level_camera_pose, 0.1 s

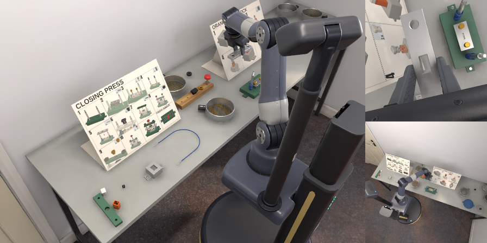R 276 861 1349, 29 91 29, 70 0 -71, 34. Base. Camera 1060, 0 71 71, 100 0 0
R569715587529591529570500429034 B500500500

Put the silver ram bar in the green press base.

R580716585529591529571500430000
